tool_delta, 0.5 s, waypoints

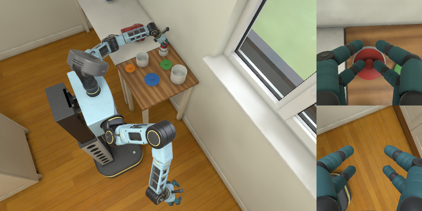R 138 1166 51, 52 85 6, 13 -1 -99, 45, tips 19 -31 131, 19 30 131, -19 31 131, -19 -31 131. L 104 1213 1131, 48 84 24, 45 0 -89, 17, tips 19 17 131, 19 -17 131, -19 -14 130, -19 14 130. Base. Camera 2125, 3 90 43, 100 -4 0

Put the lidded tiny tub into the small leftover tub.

R500500500500500500501i500500500m500500500r500500500 L474500540500500500501t500501500i500500500m500510496r500490497 B500500500
